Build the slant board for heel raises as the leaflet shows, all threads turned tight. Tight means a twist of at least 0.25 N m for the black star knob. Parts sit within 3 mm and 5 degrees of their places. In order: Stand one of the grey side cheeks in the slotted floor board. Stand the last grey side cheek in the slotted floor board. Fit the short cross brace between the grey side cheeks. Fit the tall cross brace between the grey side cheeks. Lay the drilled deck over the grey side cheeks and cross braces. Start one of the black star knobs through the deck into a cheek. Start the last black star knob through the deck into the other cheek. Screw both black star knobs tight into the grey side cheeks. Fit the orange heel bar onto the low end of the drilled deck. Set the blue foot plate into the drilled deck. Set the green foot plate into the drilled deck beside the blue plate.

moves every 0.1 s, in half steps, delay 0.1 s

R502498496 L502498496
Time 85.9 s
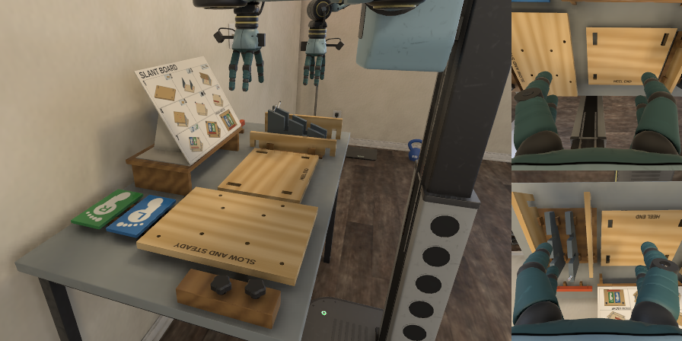C524 R548546552500600500470500405111t519434631i519566631m481566631r481434631e618460559 L492536481500600500530500595112t519566631i519434631m481434631r481566631e485482405

R502504496 L501504498
R502516496e499518502 L501516498e501518503
R501534498e499536502 L501534498e501536503
R501552498e499554502 L502552496e500552500
R501566498e495562504 L502566496e500562500
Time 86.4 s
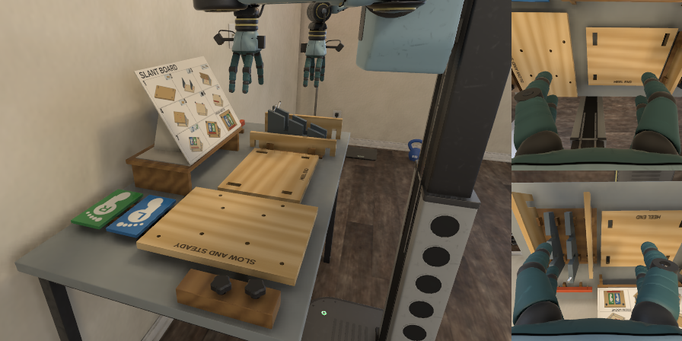C524 R548548552500600500470500405111t519434631i519566631m481566631r481434631e618462559 L492539481500600500530500595112t519566631i519434631m481434631r481566631e485484405

R502564496e496562503 L502566496e500562500
R502564496e496562503 L502566496e500562500
R502558496e499560502 L502560496e500560500
R502554496e499558502 L502554496e499558502
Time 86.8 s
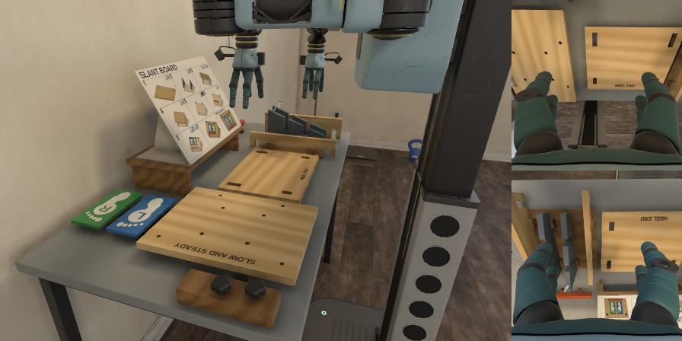C524 R548558552500600500470500405111t519434631i519566631m481566631r481434631e618472560 L492549481500600500530500595112t519566631i519434631m481434631r481566631e485494405

R501550498e500554500 L502550496e501554503
R501546498e501554498 L501546498e501552503
R501536498e504548497 L501536498e501544503
hold
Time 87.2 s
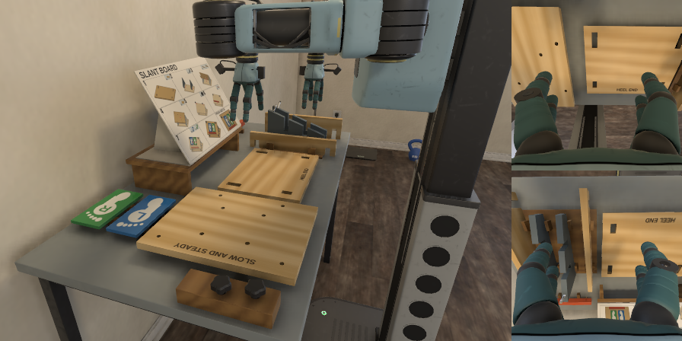C524 R548567552500600500470500405111t519434631i519566631m481566631r481434631e618480559 L492558481500600500530500595112t519566631i519434631m481434631r481566631e485502405

hold
hold
hold
R500502504500482500500t500508500i500492500m500492500r500508500 L492506473503480495500
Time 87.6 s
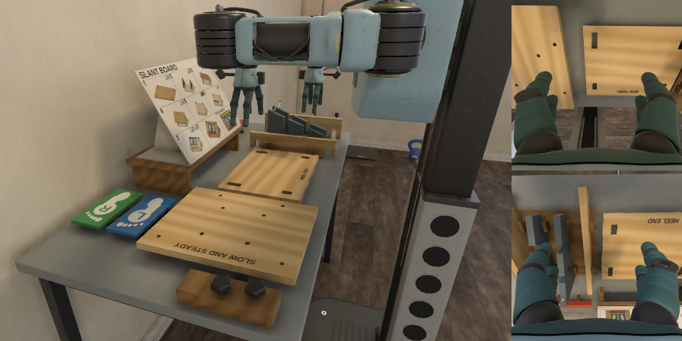C524 R548570552500600500470500405111t519434631i519566631m481566631r481434631e618484559 L492560481500600500530500595112t519566631i519434631m481434631r481566631e485506405

R496502511500460500500t500512500i500488500m500488500r500512500 L481512448505460487500
R493504517500436500500t500511500i500489500m500489500r500511500 L469516419509438480500
R490502522502420501500t500511499i500489499m500490499r500510499 L463520402510424474500
R491504525502412501500t500511500i500489500m500489500r500511500 L460522394511416472500
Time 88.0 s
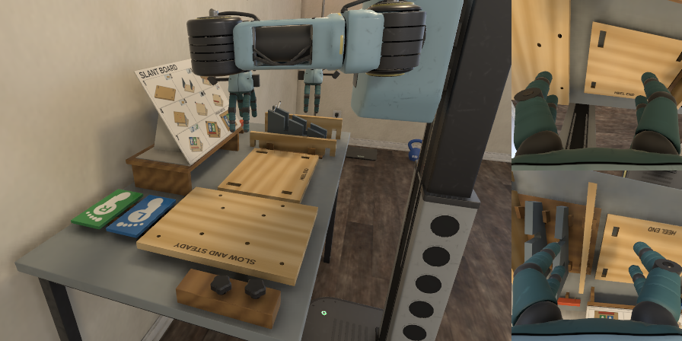C524 R547570554500600499492499400092t519446631i519555632m481555632r481445632e618485559 L489562474507600504509496600112t519566631i519434631m481434631r481566631e484508397

R491504529502408501500t500511500i500489500m500489500r500511500 L458524390510414469500
R491504529502406501500t500512500i500488500m500488500r500512500 L460522391510414469500
R491504529502406501500t500512500i500489500m500489500r500511500 L460522391510414469500
R491504529502404501500t500512500i500489500m500489500r500511500 L460522391509414471500
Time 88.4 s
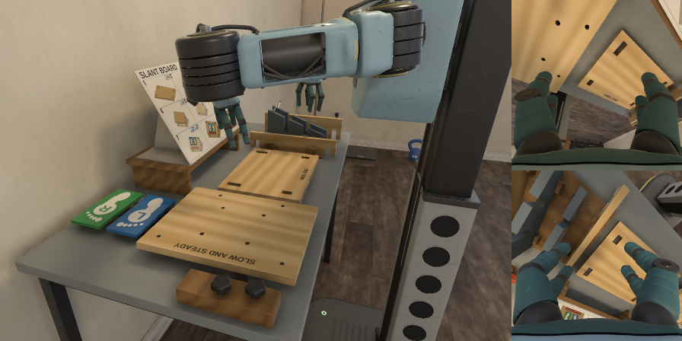C524 R546571559500600500541500409065t519460631i519542631m481542631r481458631e617486560 L483566457518597516461492592112t519566631i519434631m481434631r481566631e485513376

R491504529500404500500t500512500i500488500m500488500r500512500 L460524391509416471500
R491504529500404500500t500505500i500489500m500488500r500512500 L463522402510424474500
R489504528500406500500t500505500i500495500m500495500r500505500 L470518417508436477500
R489504528502406501500t500501500e495522509 L481512444505456487500
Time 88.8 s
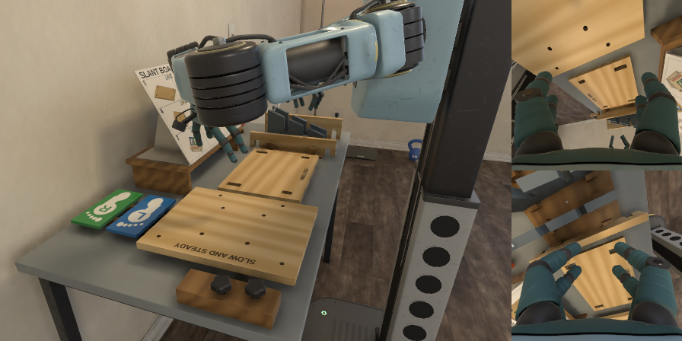C524 R544572564500600499581500441041t519472631i519529631m481529632r481471632e615487562 L476569442523592531424497565112t519566631i519434631m481434631r481566631e493515356

R491504529502406501500t500507499i500492498m500493498r500507498e493520508
R491504529502404501500t500501500i500498500m500498500r500502500 L497502489499492497500
R492504532502404501500t500505499i500492498m500491498r500509498
R490504531500404500500t500498500i500501500m500501500r500499500
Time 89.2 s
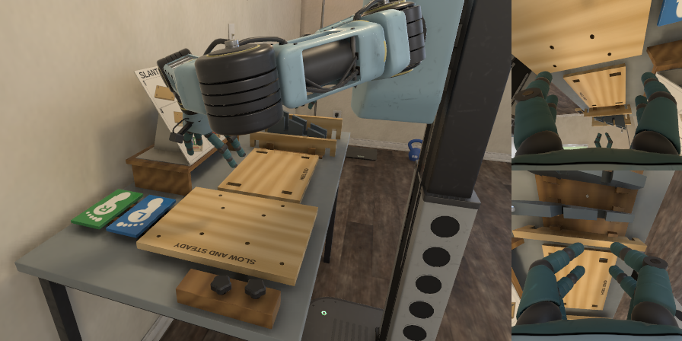C524 R542573569500600500599500489033t519476631i519525631m481525631r481475631e614490563 L474570436522591536415499553112t519566631i519434631m481434631r481566631e497516349

R491504529500406500500
R491504529500406500500i500503501m500503501r500497501
R491504529502406501500
R491506529501404503500
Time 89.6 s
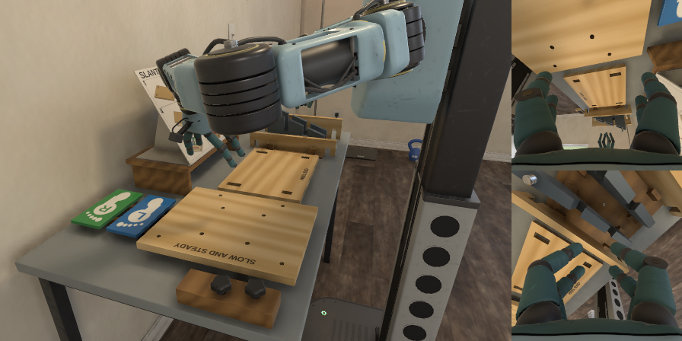C524 R540573574500600499592500540035t519474631i519526631m481526631r481474631e612492564 L474570437522591535416500553112t519566631i519434631m481434631r481566631e497516349

R491510529501404503500
R491518529502404501500
R490528526502408501500
R492550523500422500500
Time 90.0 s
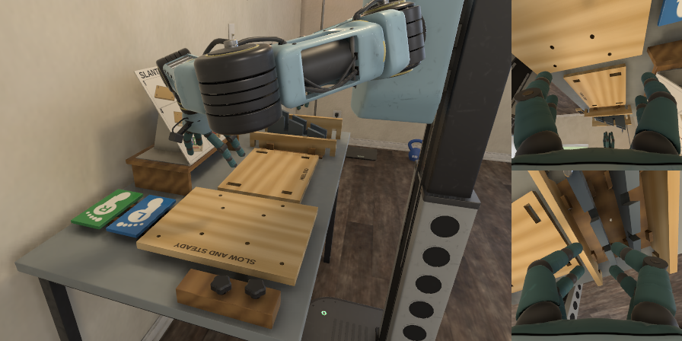C524 R539576579500600499559501581036t519474631i519526631m481526631r481474631e610495565 L474570437522591535416500554112t519566631i519434631m481434631r481566631e497516349

R496566516500442500500
R499556511500464500500
R500534504
R500512500502494501500
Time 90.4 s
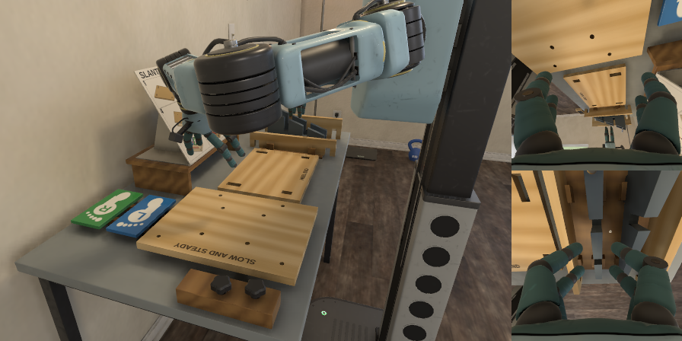C524 R538585582500600499531501595036t519474631i519526631m481526631r481474631e607499567 L474570437522591535416500554112t519566631i519434631m481434631r481566631e497516349

hold
hold
hold
hold
hold
